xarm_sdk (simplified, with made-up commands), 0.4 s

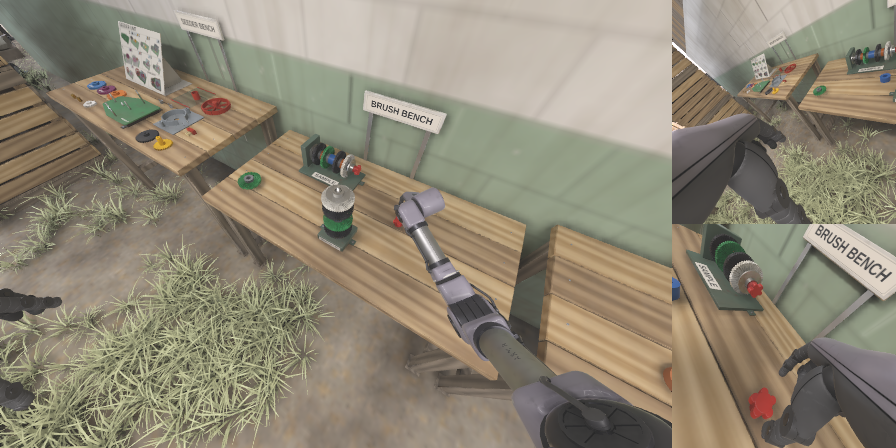R 579 -516 88, 2 -1 -100, 84 -54 2, 40, tips 15 9 125, 24 84 125, 5 43 74, -11 40 66, -27 38 59. L 431 291 461, 0 0 -100, -100 0 0, 96, tips 15 12 123, 26 -105 124, 5 -106 125, -16 -106 122, -40 -102 103. Base. Head -27 55. Camera 224 -33 781, 51 -26 -82, -46 -89 0
right.set_servo_cartesian([579.3, -516.1, 87.5, 178.8, -0.3, 57.5])
right.set_gripper_position(356)
right.move_thumb(15.3, 8.6, 124.6)
right.move_index(23.9, 84.3, 125.5)
right.move_middle(5.0, 43.3, 74.1)
right.move_ring(-11.3, 40.0, 66.0)
right.move_little(-27.0, 37.5, 59.3)
left.set_servo_cartesian([431.4, 291.2, 461.4, -180.0, 0.0, -90.0])
left.set_gripper_position(850)
left.move_thumb(15.0, 12.0, 123.1)
left.move_index(25.9, -105.4, 124.4)
left.move_middle(5.0, -106.2, 125.3)
left.move_ring(-16.1, -106.3, 121.7)
left.move_little(-39.7, -102.0, 103.2)
base.move(0.0, 0.0, 0.0)
head.move(-27.4, 54.9)

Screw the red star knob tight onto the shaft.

right.set_servo_cartesian([582.1, -529.0, 42.2, 179.0, -0.2, 56.7])
right.set_gripper_position(299)
right.move_thumb(15.4, 13.0, 124.6)
right.move_index(23.9, 79.3, 125.5)
right.move_middle(5.0, 43.4, 73.7)
right.move_ring(-11.5, 40.5, 65.4)
right.move_little(-27.3, 37.6, 59.2)
